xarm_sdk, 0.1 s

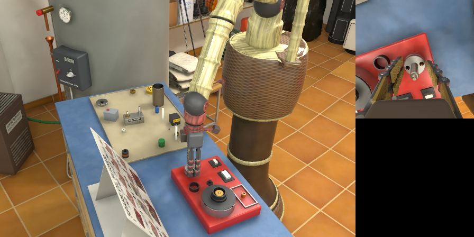R 458 527 81, 0 0 -100, 1 -100 0, 55. Base. Camera 685 1513 997, -14 -81 -57, -99 15 2
arm.set_servo_cartesian([457.9, 526.8, 80.6, 179.9, -0.2, 0.8])
arm.set_gripper_position(353)
base.move(0.0, 0.0, 0.0)

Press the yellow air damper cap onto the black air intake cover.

arm.set_servo_cartesian([457.7, 526.6, 80.7, 179.9, -0.3, 0.8])
